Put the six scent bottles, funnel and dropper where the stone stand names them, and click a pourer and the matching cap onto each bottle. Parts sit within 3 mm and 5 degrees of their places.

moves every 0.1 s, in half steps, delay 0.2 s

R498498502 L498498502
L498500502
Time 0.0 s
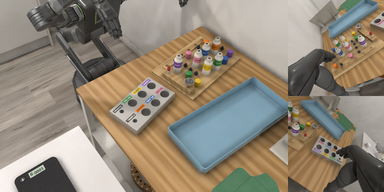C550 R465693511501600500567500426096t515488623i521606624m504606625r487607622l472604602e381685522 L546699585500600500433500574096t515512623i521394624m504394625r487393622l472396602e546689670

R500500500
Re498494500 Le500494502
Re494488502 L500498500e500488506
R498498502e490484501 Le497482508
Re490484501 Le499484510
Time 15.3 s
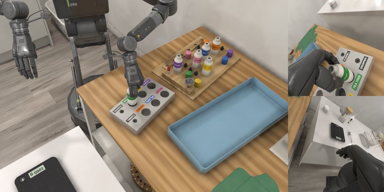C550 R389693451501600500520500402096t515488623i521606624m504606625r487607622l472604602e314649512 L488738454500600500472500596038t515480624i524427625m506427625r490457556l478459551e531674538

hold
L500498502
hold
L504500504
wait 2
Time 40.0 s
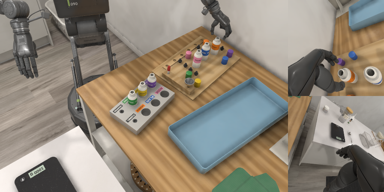C550 R390692451501600500520500402096t515488623i521606624m504606625r487607622l472604602e314649512 L610737557500600500412500548055t515488625i524418626m506418625r490460566l479460559e545674633

L498534500t500495500i500506500m500506500
L498520500t500489500i500511500m500511500
L498510500t500488500i500512500m500512500
Lt500490500i500506500m500505500
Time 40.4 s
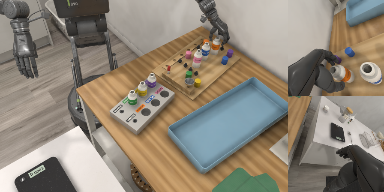C550 R390692451501600500520500402096t515488623i521606624m504606625r487607622l472604602e314649512 L610748557500600500412500548054t515488625i524419626m506419625r490460566l479460559e547674631

Lt500498499
Lt501491498i499505499m500504499r500500499l500500499
Lt501485496i498508498m500507497r500500497l500500497
Lt501482496i498509498m500508497l501500497
L496484500t501482496i499511498m500509497r500500497
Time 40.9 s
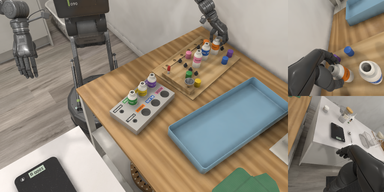C550 R390692451501600500520500402096t515488623i521606624m504606625r487607622l472604602e314649512 L610749557500600500412501548039t515481624i524427626m506427626r490460565l478460559e547674630

L496458498m500509498r500500497l501499498e495508512
L496424496l500500498
L493396491i498510498r500500497l500500498
L483384483r500500497l500500498
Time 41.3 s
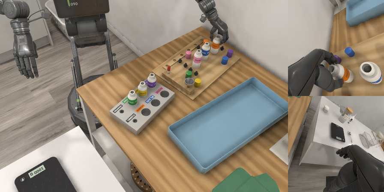C550 R390692451501600500520500402096t515488623i521606624m504606625r487607622l472604602e314649512 L610745557500600500412500548038t515481624i525428626m506428625r490460561l479460555e546674631

L474382472
L461394457500502500500t502482497r500499498l500499498
L446412440500504500500
L433440425502506500500
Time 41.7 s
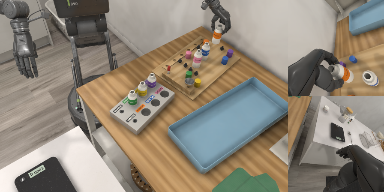C550 R390692451501600500520500402096t515488623i521606624m504606625r487607622l472604602e314649512 L607724553501600500412501548038t515481624i524428626m506428625r490460558l479460553e545674634

L424468415502508500500r499499499l500499499
L418492410500512500500
L416508410500514502500
L418514410500516502500r500498499
